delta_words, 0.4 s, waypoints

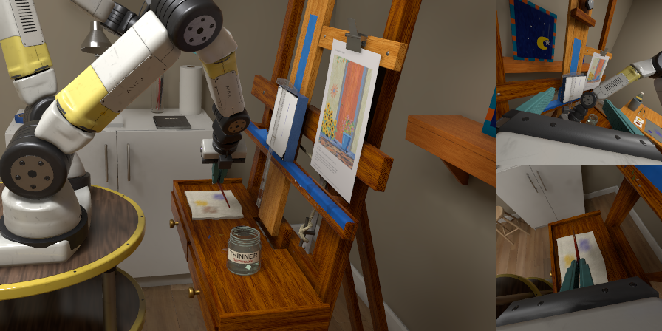R -58 504 1423, -12 81 57, 98 0 21, 6. L -141 173 1431, 82 24 -52, -52 -6 -85, 110. Camera 1432, 2 31 95, 100 -5 0

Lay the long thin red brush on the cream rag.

R left 11 down 47 away 46 tipaway 0 close 6 L right 0 tipaway 0
